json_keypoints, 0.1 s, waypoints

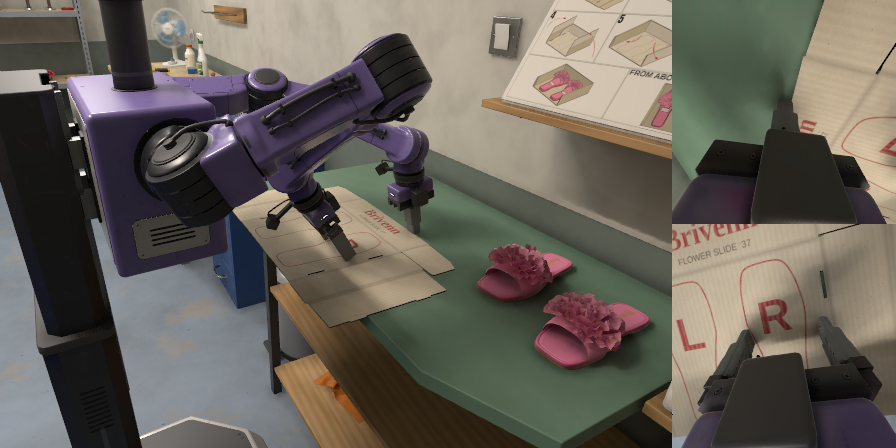R 404 -48 840, 50 -4 -87, -8 -100 0, 94. L 607 -59 834, 19 -1 -98, -98 5 -19, 0. Base. Camera -77 -839 1335, 46 77 -44, 86 -51 2
{"right": {"points": [343.7, -43.3, 944.1, 408.2, 8.5, 840.3, 398.8, -104.9, 840.2]}, "left": {"points": [584.7, -57.7, 951.4, 597.6, -58.4, 831.7, 617.3, -59.3, 835.5]}, "base": [0.0, 0.0, 0.000]}

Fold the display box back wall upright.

{"right": {"points": [345.2, -43.9, 939.5, 409.5, 7.6, 835.2, 399.6, -105.9, 835.3]}, "left": {"points": [578.6, -58.2, 991.4, 579.5, -58.3, 871.0, 599.4, -59.4, 872.8]}, "base": [0.5, 0.0, 0.000]}
